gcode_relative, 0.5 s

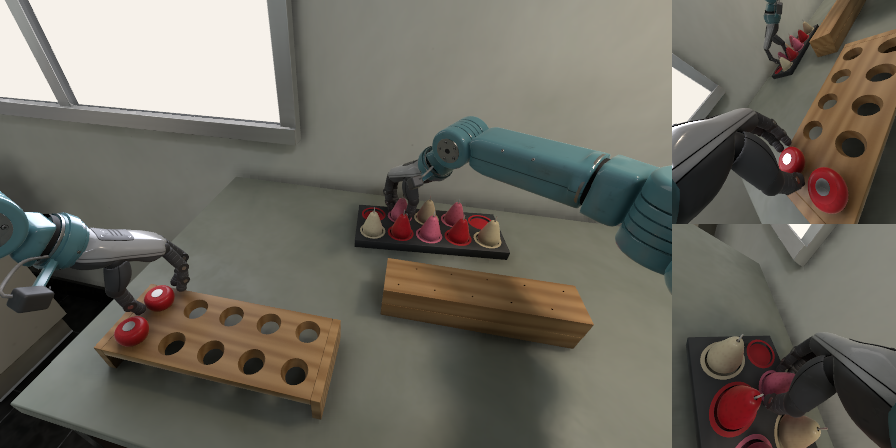R 700 -316 36, 0 0 -100, 98 20 0, 32, tips 16 20 124, 21 68 125, 4 67 125. L 562 144 68, 1 0 -100, -59 81 -1, 44, tips 15 -17 124, 24 -76 125, 6 -77 125. Base. Head -16 38. Camera 190 -24 442, 76 -22 -61, -28 -96 0

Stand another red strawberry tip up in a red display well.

T1 G91 G1 X-0.1 Y0.6 Z3.8 A0.0 B0.0 C0.0 S39.2
T1 M100 (thumb) -0.6 -15.1 2.3
T1 M100 (index) 0.7 10.3 1.5
T1 M100 (middle) -0.4 9.2 2.6
T2 G91 G1 X-0.5 Y0.3 Z-2.7 A0.0 B0.0 C0.0 S33.2
T2 M100 (thumb) 0.1 2.3 0.1
T2 M100 (index) 0.0 7.2 0.0
T2 M100 (middle) 0.0 7.4 0.0
